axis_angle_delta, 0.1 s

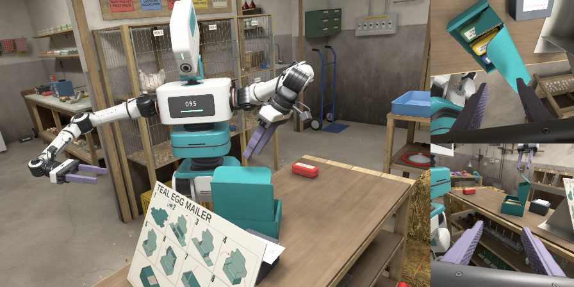R 420 -337 182, 0 98 -18, 100 0 0, 72. L 523 274 299, -10 -52 -85, 88 -45 17, 54. Base. Camera 1435 332 671, -92 -18 -34, -15 98 -10

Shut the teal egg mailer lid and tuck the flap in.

right position: 0.0 0.0 0.0; rotation: -0.09 -0.37 0.93 0.1
left position: 2.3 -1.9 -0.6; rotation: -0.03 0.59 0.81 15.1
base: 0.0 0.0 0.0
